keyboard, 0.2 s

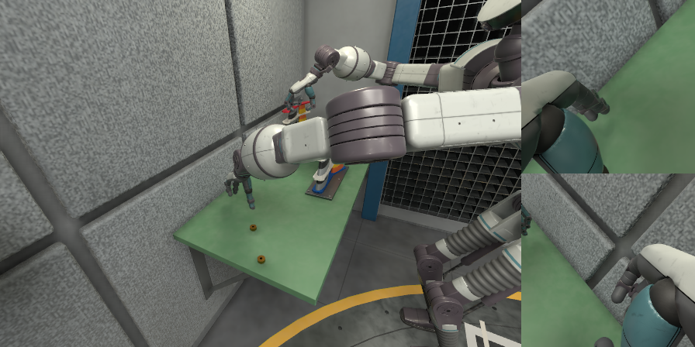R 166 299 1124, 1 100 0, -99 1 12, 31, tips 24 22 136, 24 94 138, 9 54 93. L -127 559 802, 0 100 0, 63 -1 -78, 119, tips 21 14 152, 34 -128 154, 9 -130 155. Base. Camera 1422, -4 49 87, 100 8 0

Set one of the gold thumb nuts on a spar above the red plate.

L> d3 r1 s13 e1 x9 thumb -1 -11 0 index 0 8 0 middle 0 7 -1
